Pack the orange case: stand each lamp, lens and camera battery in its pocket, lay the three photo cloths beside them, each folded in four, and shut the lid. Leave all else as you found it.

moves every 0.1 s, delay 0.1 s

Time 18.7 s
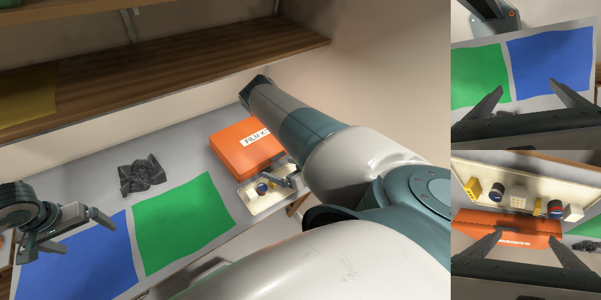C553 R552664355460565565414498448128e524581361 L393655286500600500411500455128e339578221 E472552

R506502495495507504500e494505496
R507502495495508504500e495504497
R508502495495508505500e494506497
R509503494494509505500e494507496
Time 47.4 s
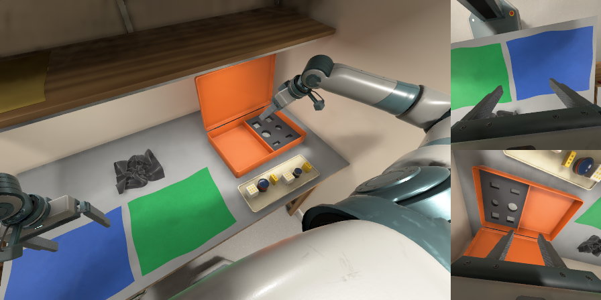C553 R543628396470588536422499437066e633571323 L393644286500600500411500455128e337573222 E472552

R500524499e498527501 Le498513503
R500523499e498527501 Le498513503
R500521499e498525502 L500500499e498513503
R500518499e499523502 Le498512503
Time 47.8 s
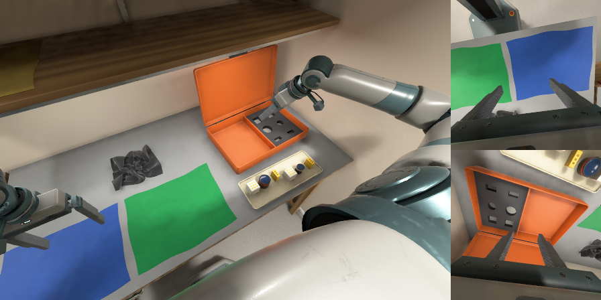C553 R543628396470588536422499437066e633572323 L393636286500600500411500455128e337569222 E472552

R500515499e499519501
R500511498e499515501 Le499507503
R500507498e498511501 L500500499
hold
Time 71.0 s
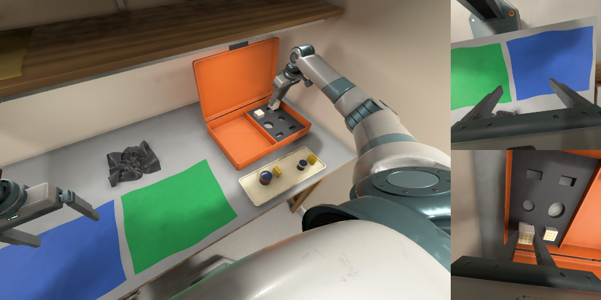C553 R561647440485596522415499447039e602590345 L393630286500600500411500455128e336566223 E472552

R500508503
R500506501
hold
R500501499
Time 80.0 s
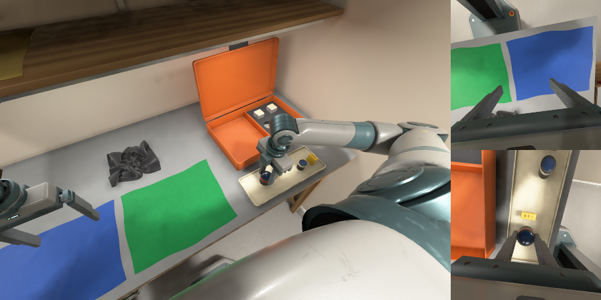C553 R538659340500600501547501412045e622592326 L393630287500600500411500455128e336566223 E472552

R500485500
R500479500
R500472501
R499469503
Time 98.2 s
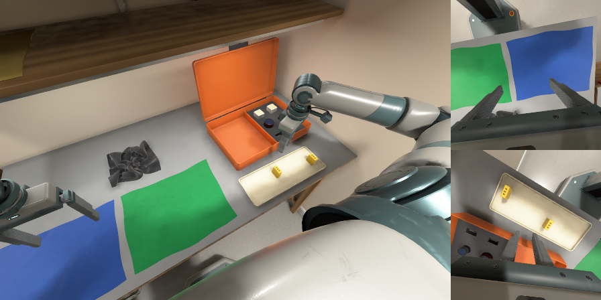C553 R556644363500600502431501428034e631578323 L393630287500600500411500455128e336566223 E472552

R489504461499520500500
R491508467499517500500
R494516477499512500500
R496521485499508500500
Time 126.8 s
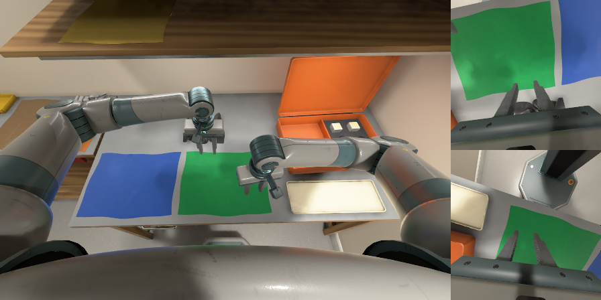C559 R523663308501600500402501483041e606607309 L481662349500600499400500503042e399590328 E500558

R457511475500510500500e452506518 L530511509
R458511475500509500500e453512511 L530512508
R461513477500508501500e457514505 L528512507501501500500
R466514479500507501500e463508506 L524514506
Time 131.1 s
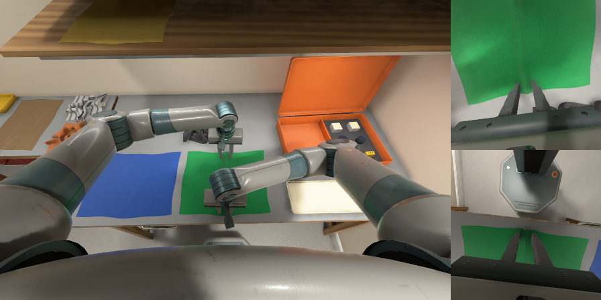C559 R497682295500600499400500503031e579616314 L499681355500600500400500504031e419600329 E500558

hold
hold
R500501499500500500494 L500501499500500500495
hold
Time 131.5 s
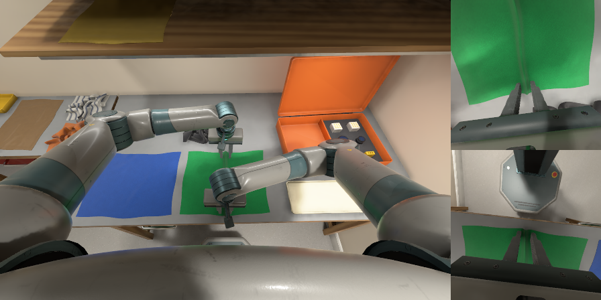C559 R497682295500600499400500503021e579616314 L499681355500600500400500504021e419600329 E500558

hold
hold
R500501499500500500495 L499501499500500500495
hold
hold
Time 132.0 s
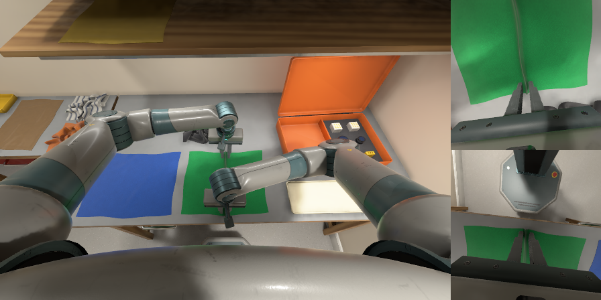C559 R497682295500600499400500503016e579616314 L499681355500600500400500504016e419600329 E500558

hold
R500501499500500500495 L500501499500500500494
hold
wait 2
R500501499501500500497 L500501499500500500497
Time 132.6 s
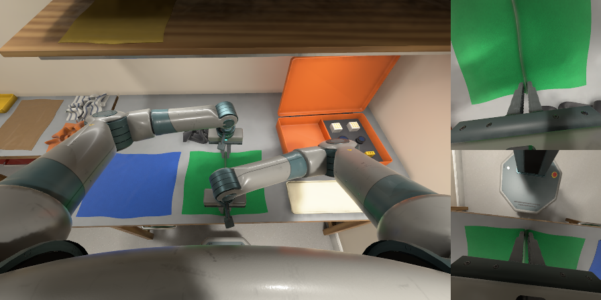C559 R497682295500600499400500503011e579616314 L499681355500600500400500504010e419600329 E500558

R500501499501500500504
L499501499500500500503
hold
R500501499500500500490 L499501499500500500495
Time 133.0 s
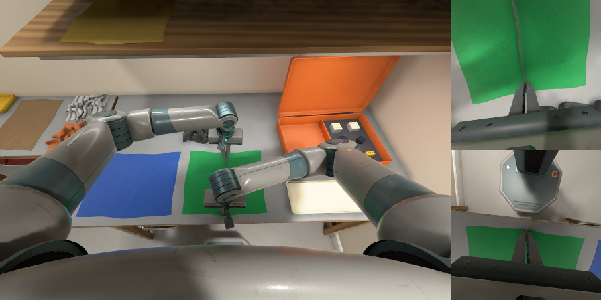C559 R497682295500600500400500503006e579616314 L499681355500600500400500504005e419600329 E500558

hold
hold
L500501499
hold
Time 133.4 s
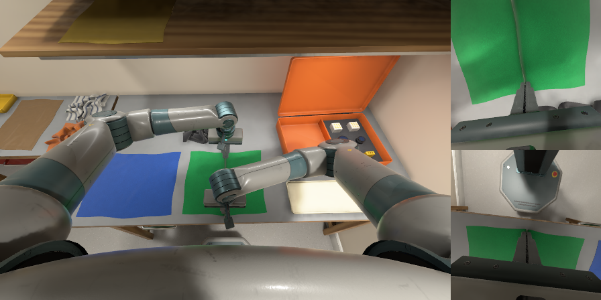C559 R497682295500600500400500503002e579616314 L499681355500600500400500504002e419600329 E500558

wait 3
R500499499 L500499499
R500497499 L500496499
R500492500 L500492499
R500487500 L500486500
R500482499 L499482500e499489506
R499479499 L499479500
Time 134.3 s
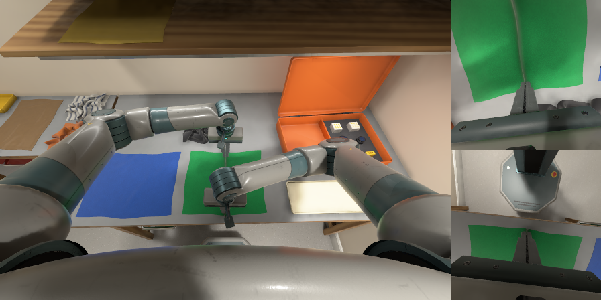C559 R497679295500600500400500503002e579616315 L499679355500600500400500504002e419599329 E500558

R497477499e495490510 L497477500
R495476499e492490510 L495476499501500500500
R492476499e488488512 L491475499502500500500
R488475499e483483516 L488474499503500500500
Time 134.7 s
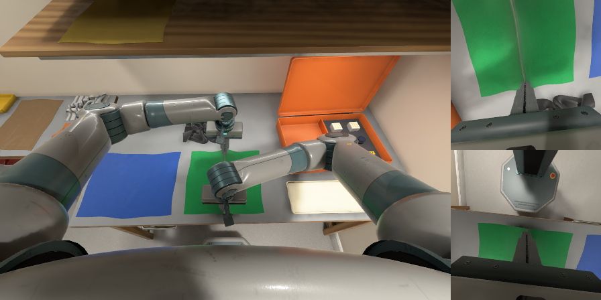C559 R496671295500600500400500503002e577613317 L498671355500600501400500504002e417595331 E500558

R485474499e478476521 L485473499503500500500
R483473499e477476521 L483473499503500501500
R482472499499500500500e476473521 L482473500503500500500
R482472499e475470521 L482472500504500500500
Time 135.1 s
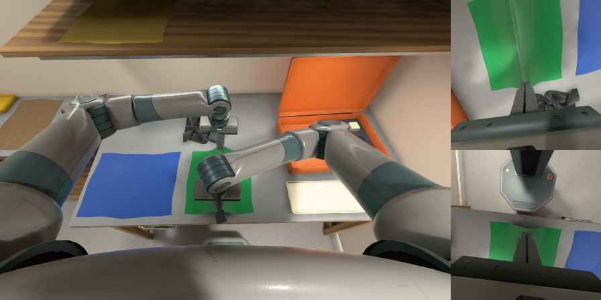C559 R491662295500600500400500503002e570606324 L493662355500600505400500504002e411591332 E500558

R483472499e476470519 L482473499504500500500
R483473499e476469518 L483473499
R483474499e477467517 L484473499503500500500
R483475499e478470514 L483474499503500501500
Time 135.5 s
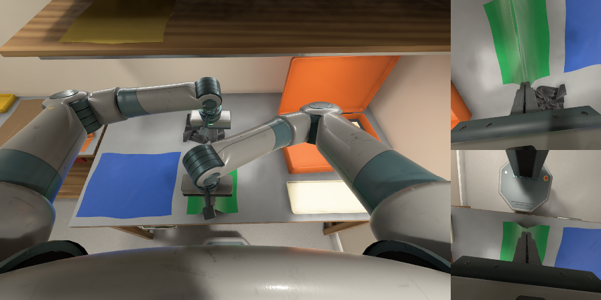C559 R486654295500600500400500503002e562596330 L487654356501600508400500504002e404586332 E500558

R483476499e480476510 L483475499
R483477499e481482507 L483477499502500500500
R484478499e481477508 L484478499
R485479499e481471509 L484479499501500500500
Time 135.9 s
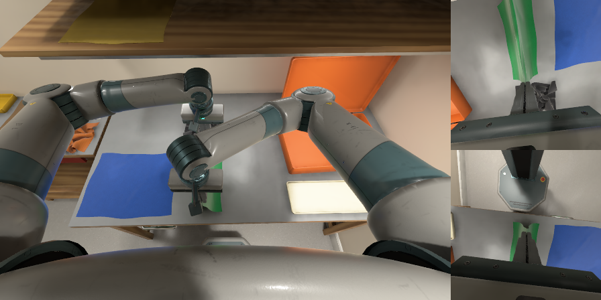C559 R479645295500600499400500503002e554587335 L481645356501599512400500504002e398581332 E500558

R486480499e483472508 L485480500501500501500
R487482498e485479505 L487482499501500501500
R490486499 L491486499
R494490499 L494490499501500500500
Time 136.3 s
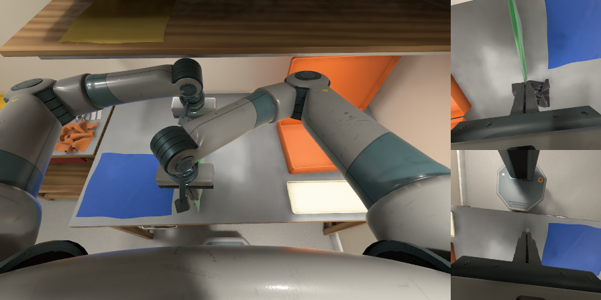C559 R475639295500600499400500503002e547578337 L476639356500599513400500504002e393577331 E500558

R497494499 L497494499
hold
hold
hold
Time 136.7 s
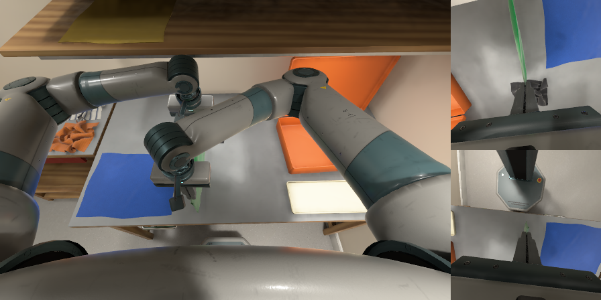C559 R472636295500600499400500503002e545576338 L474636356501599513400500504002e391575330 E500558

hold
hold
hold
R502500498 L502499499
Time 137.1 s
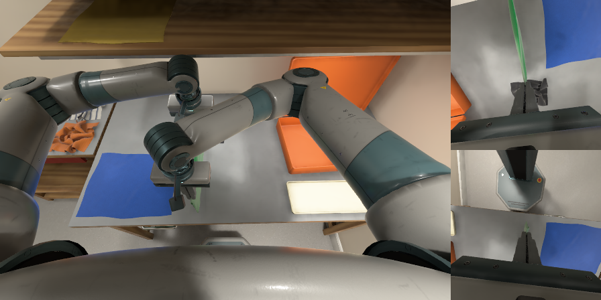C559 R472636295500600499400500503002e545576338 L474636356501599513400500504002e391575330 E500558

hold
hold
hold
hold
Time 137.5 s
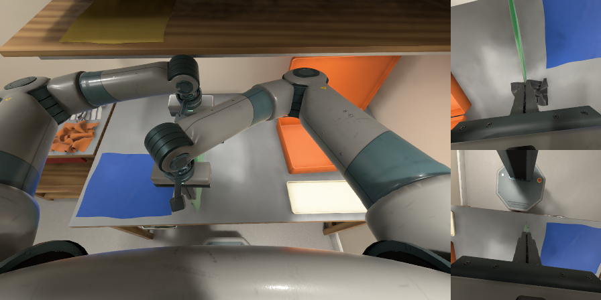C559 R473637295500600499400500503002e545577338 L474636356501599513400500504002e391575330 E500558

R501499499
hold
hold
hold
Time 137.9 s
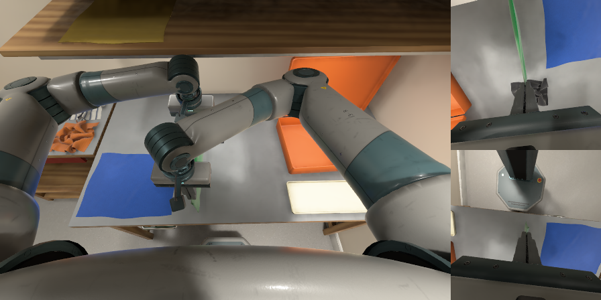C559 R473636295500600499400500503002e545577338 L474636356501599513400500504002e391575330 E500558

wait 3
R503500499 L503500499
R505502499 L505502499
R509505498 L509505499
R512507498 L513507499
R516509498 L516509499
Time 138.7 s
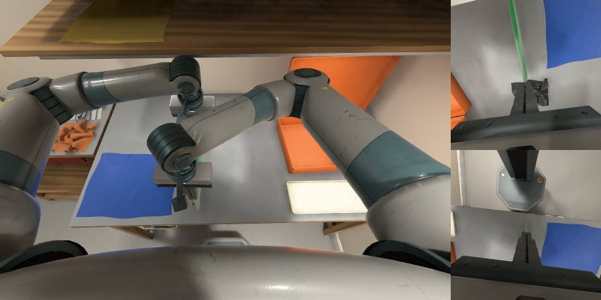C559 R474637295500600499400500503002e547577338 L476637356501599513400500504002e393576331 E500558

R518510499 L518510499
R519511499 L518511499
R519511499 L519511499
R519513498500500501500 L519512499500500501500
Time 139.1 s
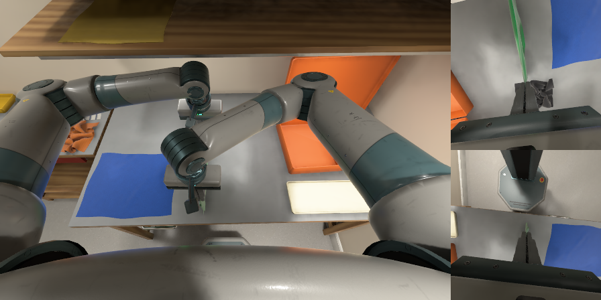C559 R479641295500600499400500503002e552580337 L481641356500599513400500504002e397579332 E500558

R519514498500500502500 L519513499500500502500
R519515498500501504500 L520515499499500504500
R520516499500500505500 L520516499499500505500
R520517499500500506500 L520517499499500506500
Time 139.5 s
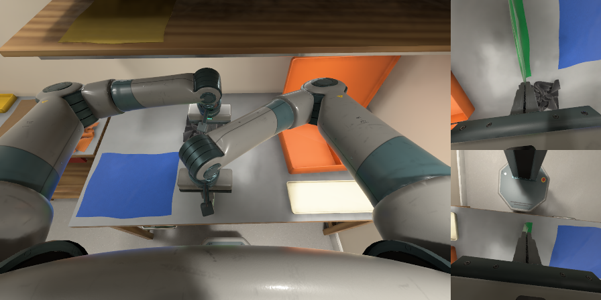C559 R486646295497600499400498503002e561583336 L487646356498599512400498504002e405582334 E500558

R520517499500500506500 L520517499499500506500
R520517498500500506500 L520517499498499506500
R519517498500500506500 L519517498498499506500
R519517498500500506500 L519517498498500506500e533505504
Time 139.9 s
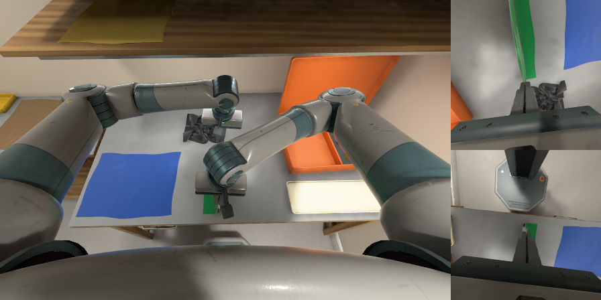C559 R492652295491600500401491504002e573588333 L494652356491599510401491504002e416584336 E500558

R519517499500500506500 L519517499499500506500e534503504
R519517499500500506500 L519516499499500506500
R519517499500500506500 L519516499499500506500
R519517498500500506500 L518516499498500506500
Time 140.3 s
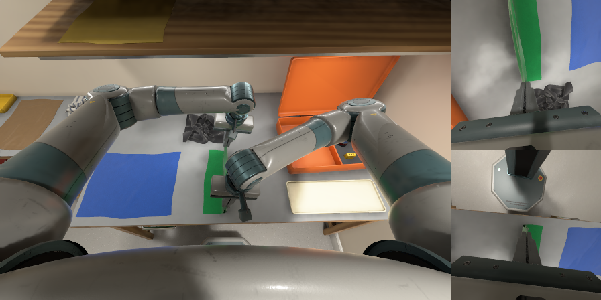C559 R499658295483599500401483503002e587592327 L500658355484598508401483503002e428586337 E500558

R518517499501500506500e541504480 L518516499498500506500
R518516499500500506500e540503479 L518516499498500505500
R518516498500500506500e539502478 L518515499499500505500
R517514499500500506500e537501478 L517514499499500505500
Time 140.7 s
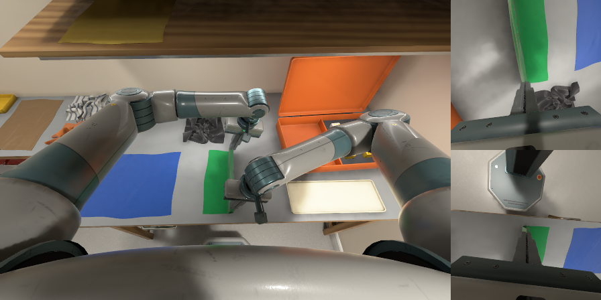C559 R505665294476597500403476503002e601595320 L507664355476597505403476504002e440588336 E500558

R516513499500500506500e535500477 L516513499499499505500
R516512499500501505500e533499478 L515512499499499505500
R516512499500501505500e532498478 L515512499500500506500
R515512499500500505500e531497478 L515511499500500506500
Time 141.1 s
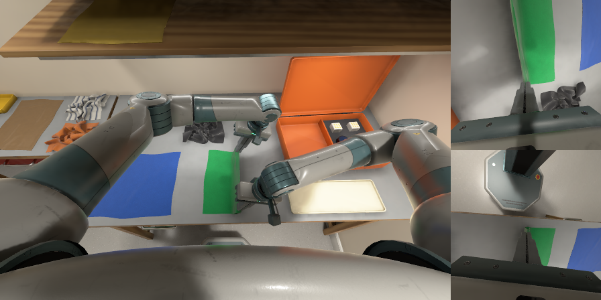C559 R511669294470595500405470504002e613595312 L513669355470595503405470504002e451590335 E500558

R515512498500500506500e530496477 L516511499500500505500
R515512499501500506500 L515511499499500505500
R515512498500500505500 L515511499499500505500
R514510499500500505500 L514510499500500505500
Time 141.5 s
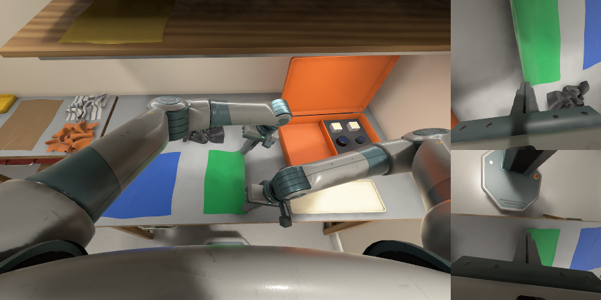C559 R516674294464593500407464504002e623595304 L518674355464593502407464504002e462591332 E500558

R513509499500500504500 L513509499500500504500
R510507499500500504500 L509506499500500503500
R506505499 L506504499500500502500
hold
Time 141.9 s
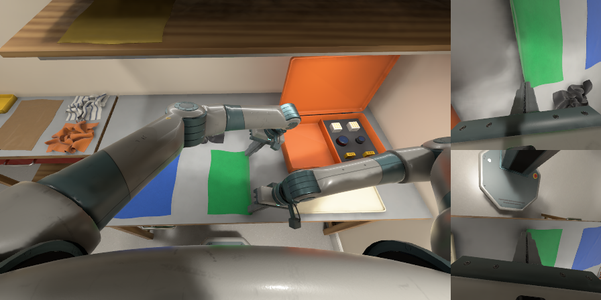C559 R521677294459591500409459504002e630593298 L523677355459591501409459504002e473593328 E500558

hold
R500500499
hold
hold
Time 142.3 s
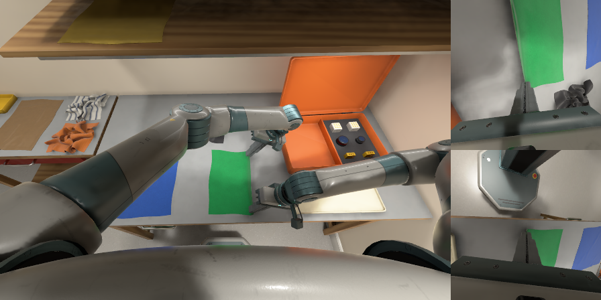C559 R522678294458591500409458504002e631593297 L524678355458591501409458504002e475593327 E500558

hold
L499499499
R497499499 L498499499
L497499499
hold
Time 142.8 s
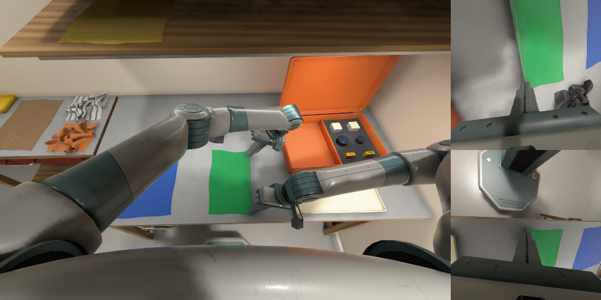C559 R522678294458591500409458504002e631593297 L524678355458591501409458504002e475593327 E500558

hold
hold
R499499499501500500514 L499499499500500500514
hold
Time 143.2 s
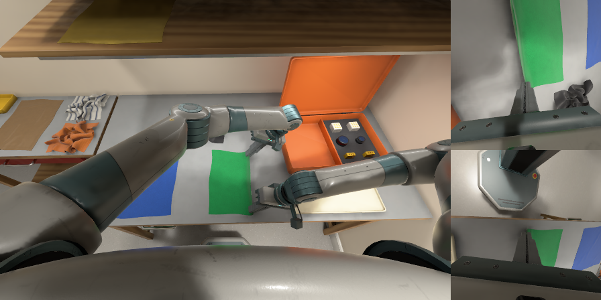C559 R521678294458591500409458504002e631593297 L523678355458591501409458504002e474593327 E500558

hold
hold
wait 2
R500498499 L500497499
R502495499 L502495499
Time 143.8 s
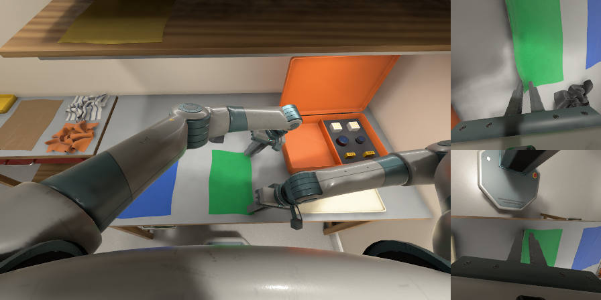C559 R521678294458591501409458503016e631593296 L523678355458591501409458504016e474593327 E500558

R505491499 L505490499
R507487499 L507487499
R509485499500499500500 L507484499
R509484499500498499503 L505483499499501499503
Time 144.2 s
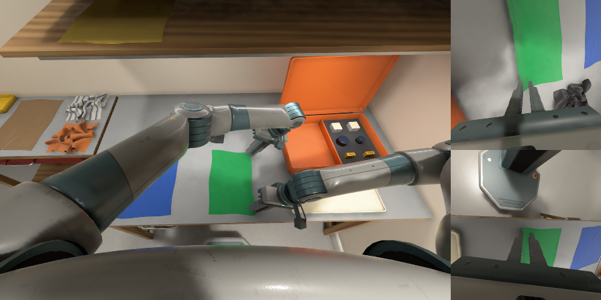C559 R523675294458591501409458503016e632591296 L525675355458591501409458504016e476592327 E500558

R508484500501495497500e503481508 L498483499499504497500
R506486501502492495504 L489484498498508495504
R503489502502488493500 L478487497497512493500
R501491503503485491505 L470489497497514491505
